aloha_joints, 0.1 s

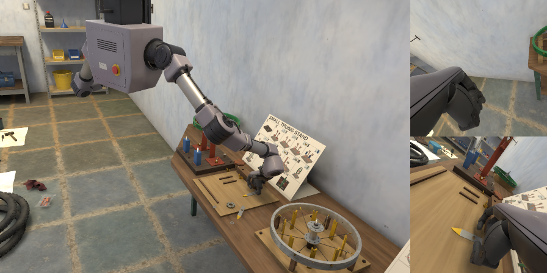R joints -15 53 70 102 -59 -95, 277 -548 27, 0 0 -100, 57 82 0, 13, tips 15 27 108, 23 66 110, 5 43 74, -11 40 66, -27 37 60. L joints -5 39 126 17 -86 42, 440 419 282, 0 0 -100, -93 -37 0, 0, tips 21 -44 81, 20 -47 125, 5 -44 74, -11 -40 66, -27 -38 60. Torso joints 598. Base. Camera -858 -1082 871, 73 54 -42, 62 -79 6
[-0.086, 0.680, 2.207, 0.301, -1.494, 0.725, 0.00, 0.021, -0.044, 0.081, 0.020, -0.047, 0.125, 0.005, -0.044, 0.074, -0.011, -0.040, 0.066, -0.027, -0.038, 0.060, -0.270, 0.922, 1.221, 1.776, -1.033, -1.650, 0.14, 0.015, 0.027, 0.108, 0.023, 0.066, 0.110, 0.005, 0.043, 0.074, -0.011, 0.040, 0.066, -0.027, 0.037, 0.060, 0.598, 0.000, 0.000, 0.000]

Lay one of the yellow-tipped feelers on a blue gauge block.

[-0.084, 0.677, 2.207, 0.299, -1.495, 0.723, 0.00, 0.021, -0.044, 0.081, 0.020, -0.048, 0.125, 0.005, -0.043, 0.075, -0.011, -0.040, 0.066, -0.027, -0.037, 0.060, -0.234, 0.881, 1.165, 1.744, -1.048, -1.686, 0.14, 0.015, 0.026, 0.108, 0.022, 0.066, 0.110, 0.005, 0.044, 0.074, -0.011, 0.040, 0.067, -0.027, 0.037, 0.060, 0.598, 0.000, 0.000, 0.000]
